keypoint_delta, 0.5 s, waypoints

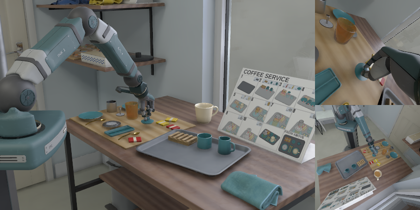R -60 530 1549, 0 100 0, 54 0 84, 1, tips 15 35 124, 16 58 125, 7 44 66. Base. Camera 586, -1 29 96, 100 2 0

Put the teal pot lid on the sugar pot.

R579462423499500505499500494t501510496i501490497m500501497 B499500500
